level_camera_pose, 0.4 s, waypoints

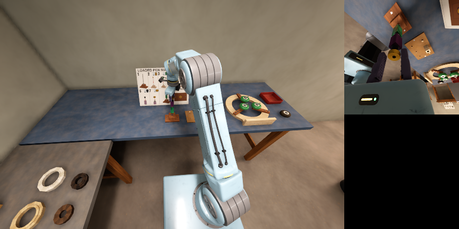R 5 473 593, 0 100 -1, 37 1 93, 34. Camera 1508, 0 74 67, 100 0 0
R501618398500600499537501593034

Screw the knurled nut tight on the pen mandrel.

R498618398500600499449501586034
